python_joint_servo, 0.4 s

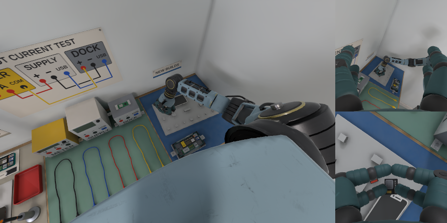R joints 23 32 -36 80 59 -78 -11, 464 -187 52, -3 35 -94, 86 49 16, 0, tips 19 -6 108, 19 7 108, -19 13 109, -19 -14 109. L joints 42 52 18 94 -51 94 -99, 426 312 652, 25 -97 -7, -88 -26 40, 112, tips 19 66 131, 19 -66 131, -19 -66 131, -19 66 131. Torso joints 899. Base. Head -28 60. Camera 112 -31 720, 44 -24 -87, -48 -88 0
right.servo_j([0.406, 0.561, -0.629, 1.393, 1.028, -1.355, -0.188])
right.gripper.move(0.000)
right.move_thumb(0.019, -0.006, 0.108)
right.move_index(0.019, 0.007, 0.108)
right.move_middle(-0.019, 0.013, 0.109)
right.move_ring(-0.019, -0.014, 0.109)
left.servo_j([0.731, 0.906, 0.322, 1.632, -0.888, 1.640, -1.727])
left.gripper.move(0.112)
left.move_thumb(0.019, 0.066, 0.131)
left.move_index(0.019, -0.066, 0.131)
left.move_middle(-0.019, -0.066, 0.131)
left.move_ring(-0.019, 0.066, 0.131)
torso.move(0.899)
base.move(0.000, 0.000, 0.000)
head.move(-0.497, 1.049)

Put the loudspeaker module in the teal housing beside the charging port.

right.servo_j([0.309, 0.839, -0.818, 1.823, 0.876, -1.394, -0.661])
right.move_thumb(0.019, -0.005, 0.107)
right.move_index(0.019, 0.006, 0.107)
right.move_middle(-0.019, 0.010, 0.107)
right.move_ring(-0.019, -0.010, 0.107)
left.servo_j([0.732, 0.906, 0.319, 1.631, -0.890, 1.640, -1.728])
